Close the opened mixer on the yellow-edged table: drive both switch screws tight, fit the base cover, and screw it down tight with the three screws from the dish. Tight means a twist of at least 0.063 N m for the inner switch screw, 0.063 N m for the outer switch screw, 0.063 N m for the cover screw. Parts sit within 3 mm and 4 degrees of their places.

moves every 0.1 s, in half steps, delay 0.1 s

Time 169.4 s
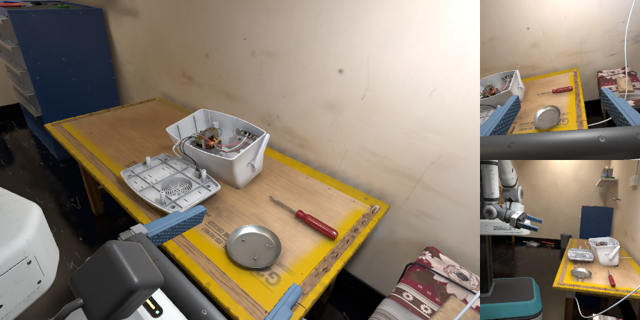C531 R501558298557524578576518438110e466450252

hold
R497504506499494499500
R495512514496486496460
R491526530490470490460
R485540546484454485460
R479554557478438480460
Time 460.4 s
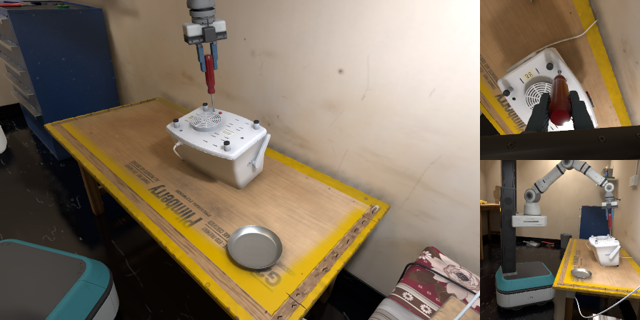C531 R476558465509599510591488540025e405453412

R501512501507546504500
R501512501509574508500
R500512503512604511500
R500512503513618512500
R499512501512614511500
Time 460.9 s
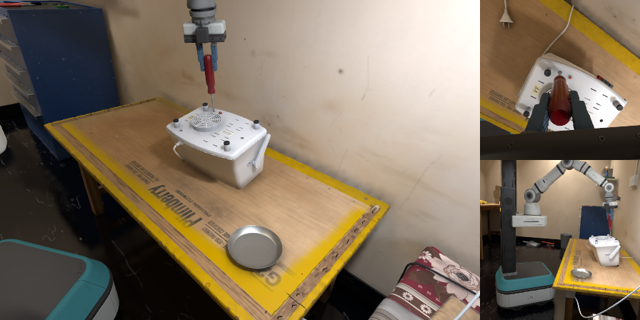C531 R476558465509599510598493481025e405453412

R499510501507574510500
R499508501504530504500
R499506501
R499504501
R500502500
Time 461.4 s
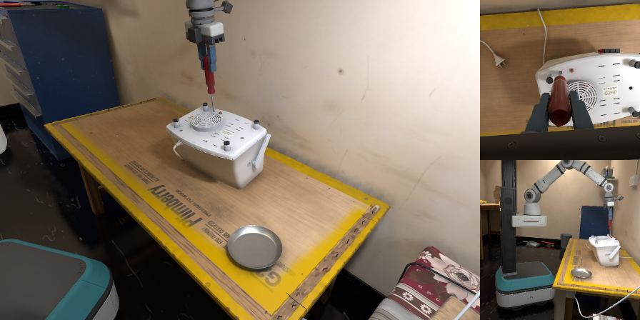C531 R476558465510599510575500433025e405453412

R500500500500494500500
R500498500497454497500
R500498500491410492500
R500500500490390488500
R500500500490386488500
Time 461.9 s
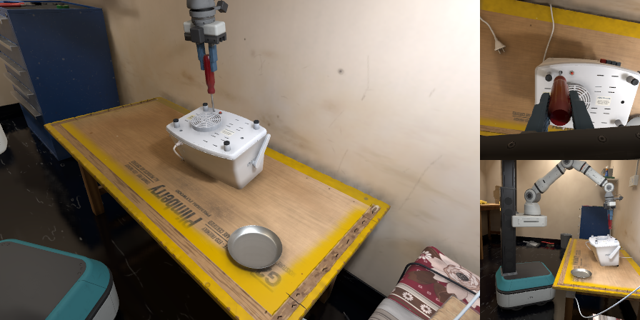C531 R476558465509599511592496461025e405453411

R501498501490384488500
R501500501490384488500
R501500501491384486500
R501500501491384486500
R501500501491384486500
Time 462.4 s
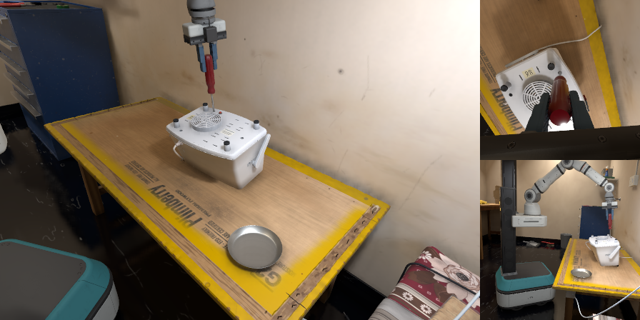C531 R476558465508599510577487562025e405453412

R501500501492384485500
R501500501492384485500
R502500504492384485500
R502500504492384485500
R502500504494384486500
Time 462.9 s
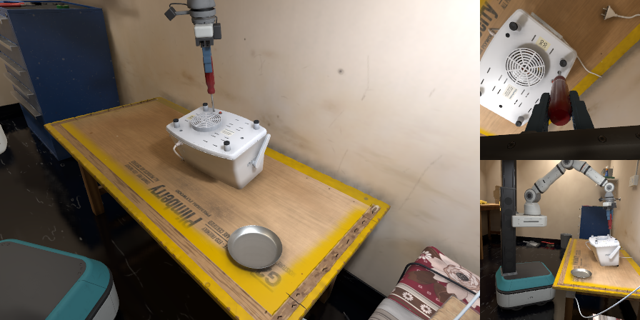C531 R476558465508599510482492598025e405453412

R500500503492384488500
R500500503492384488500
R497500503492382488500
R499500501492384488500
R499500501492384488500
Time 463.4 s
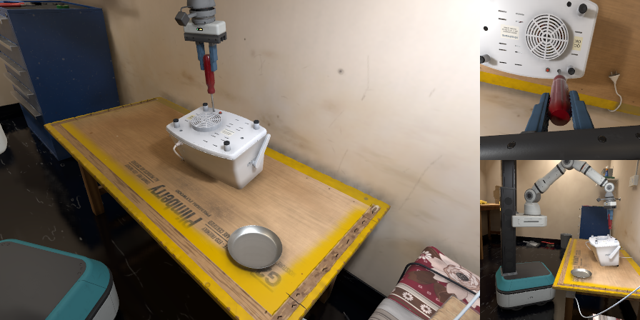C531 R476558466508599510405505531025e405453412

R499500501492384488500
R500500500491384489500
R500500500491384489500
R500500500491384489500
R500500500491384486500
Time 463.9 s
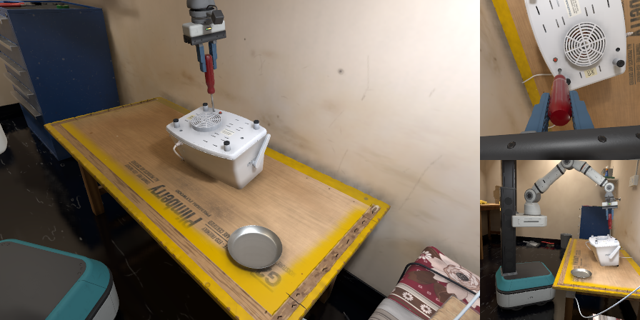C531 R476558466508599510428513431025e405453412

R500500500491384486500
R501500501492388488500
R501500501495412490500
R501500501498444493500
R501506501501472496500
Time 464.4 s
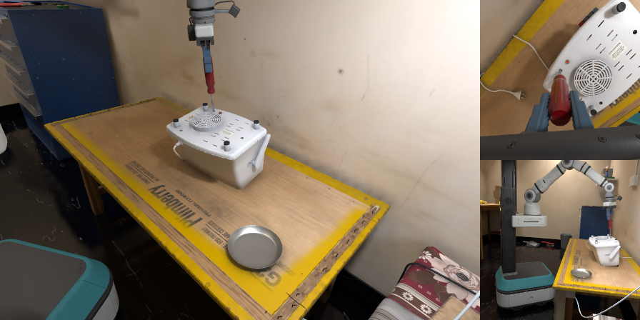C531 R476558465508599509519508402025e405453412

R503510503
hold
R500510503501500499500
R500510503
hold
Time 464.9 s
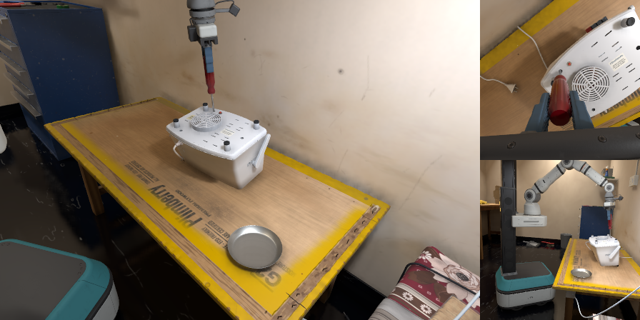C531 R476558465508599510531507405025e405453412

R501510501503510500500
R501510501507550504500
R502512504510594510500
R502512504513616512500
R502512504513620512500
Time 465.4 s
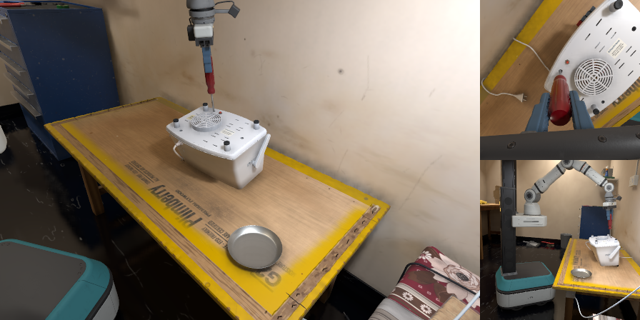C531 R476558465509599510498510401025e405453412

R500512503513622512500
R500512503515622514500
R500512503515622514500
R502512504515622514500
R502512504515622514500
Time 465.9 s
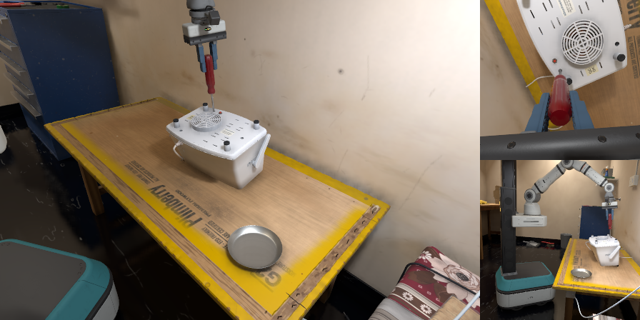C531 R476558466509599510410512458026e405453412

R500512503513622512500
R500512503512622514500
R500512503513622515500
R500512500513622515500
R499512501515620514500
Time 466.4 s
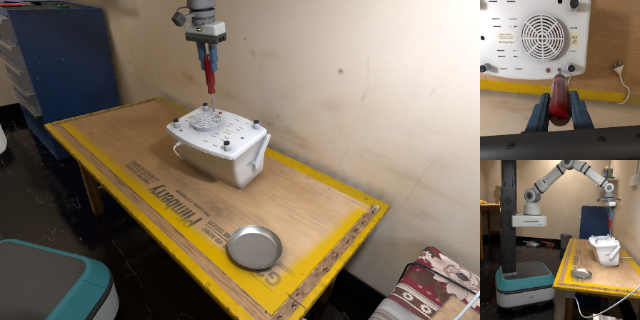C531 R476558466510599510422501562025e405453412

R499512501513620515500
R499512501513616515500
R499512501513590512500
R497512503510560510500
R499512504509546508500
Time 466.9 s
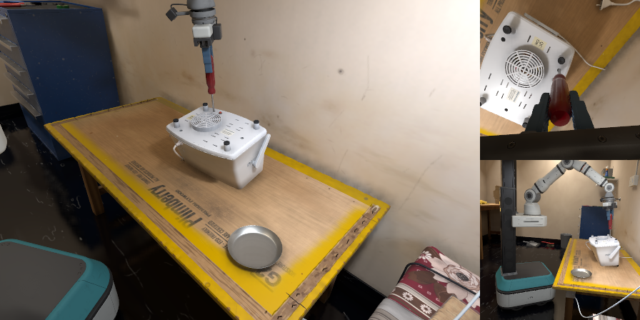C531 R477558466510599510510489599025e405453412

R499512504507542507500
R499512504509542505500
R499512504509546505500
R499512504512574508500
R500512503515604511500
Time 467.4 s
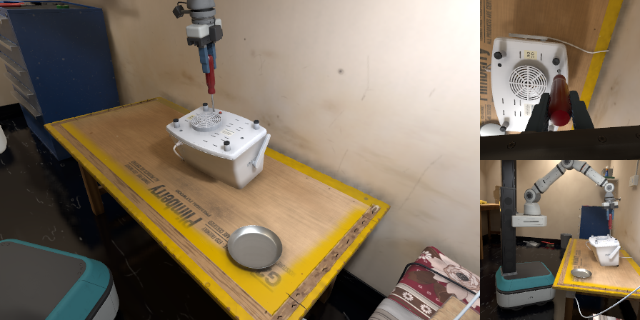C531 R476558465510599509548487587025e405453412

R500512503516618512500
R500512503516616512500
R500512503512590508500
R501512501509560505500
R501512501507544504500
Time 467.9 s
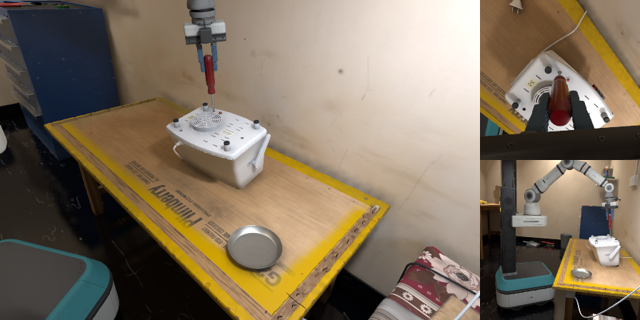C531 R476558466509599510599490512026e405453412

R501512501506542505500
R500512503504542504500
R500512503504548504500
R499512501509574508500
R500510500510596510500
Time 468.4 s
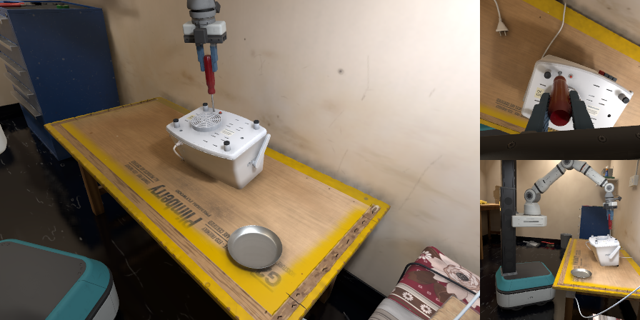C531 R476558466509599510596494473025e405453412

R500506500507570507500
R499500501503526503500
R497500500500490500500
R499500499499472499500
R500500500499464499500
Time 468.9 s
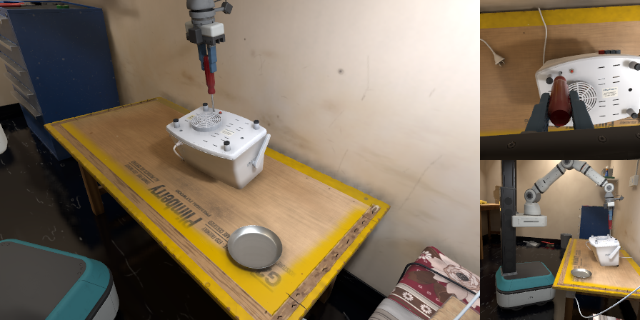C531 R476558466510599510578499437025e405453412

R500500500497462497500
R500500500497462497500
R500500500497458494500
R500500500495430493500
R500500500491402489500
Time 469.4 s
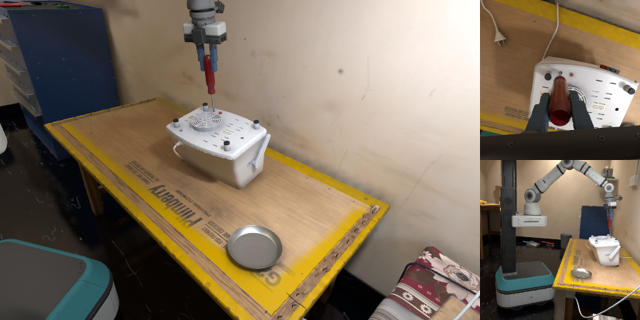C531 R476558466509599511595495468025e405453412

R501500501490388488500
R501500501490384488500
R501500501491384486500
R501500501491384486500
R503500503491384486500
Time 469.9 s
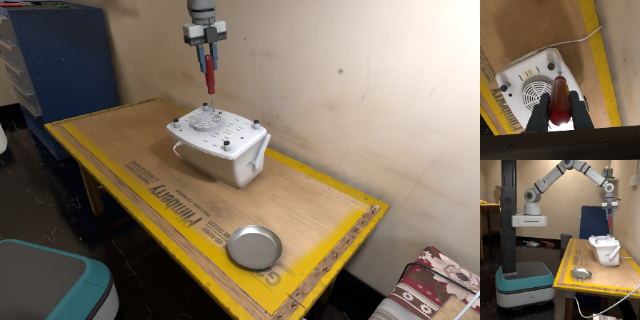C531 R476558466508599510577487562025e405453412

R503500503491384486500
R502500504492384485500
R502500504494384486500
R502500504494384486500
R500500503494382486500
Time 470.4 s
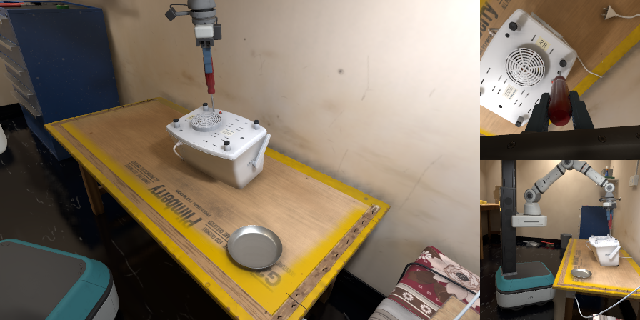C531 R476558466508599509482492598025e405454412

R500500503494382486500
R500500503494384486500
R500500503494384489500
R500500503492384488500
R499500501492384488500
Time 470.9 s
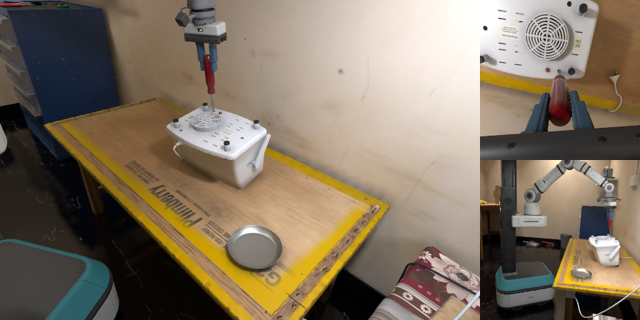C531 R476558466508599510405505531025e405453412

R499500501492384488500
R499500501492384488500
R500500500492384488500
R500500500491384486500
R501500501491384486500
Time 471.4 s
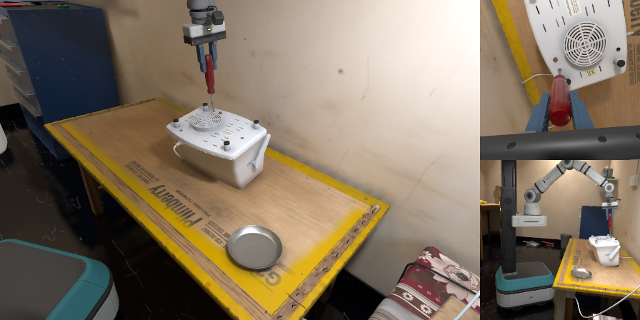C531 R476558466508599510428513431025e405453412

R501500501491384486500
R503500500492388488500
R503500500495412490500
R501502501498444493500
R500506503500472494500
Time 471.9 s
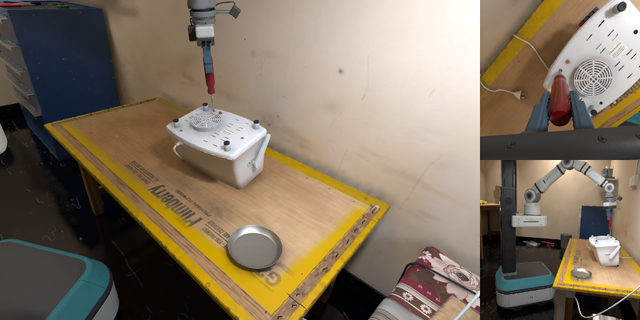C531 R476558465507599510519508402025e405453412

R502510504
hold
hold
hold
R500512503507550504500
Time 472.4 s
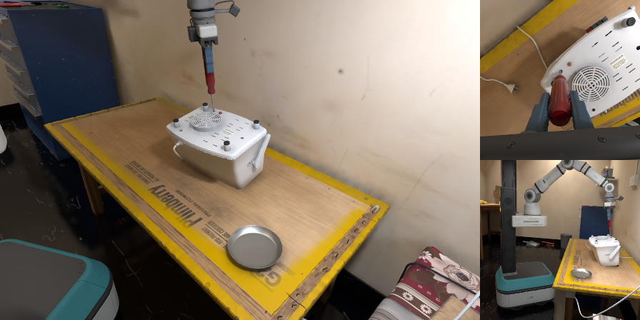C531 R476558466508599509531506405025e405453412

R500512503510598510500
R500514503513618512500
R500514503513620512500
R500514503515622514500
R500514506515622514500
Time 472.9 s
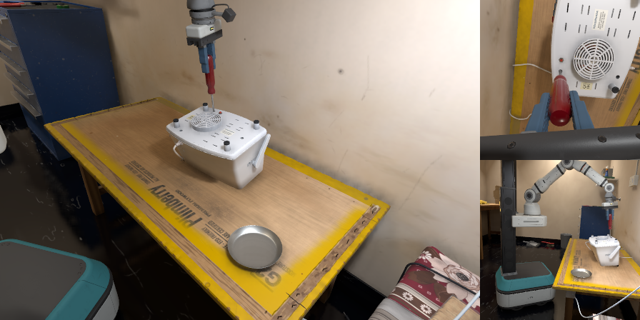C531 R476558466509599510446513417025e405453412

R500512506515622514500
R500512503515622514500
R500512503513622512500
R500512503512622514500
R500512503513622515500
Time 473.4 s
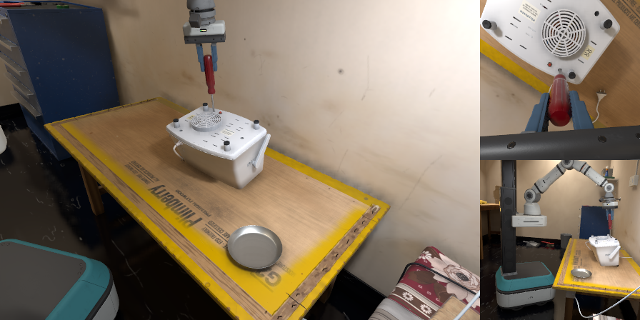C531 R476558466509599511401508512025e405453412

R501514501513622515500
R499514501513622515500
R499514501513622515500
R499514501513622515500
R499512501515622516500
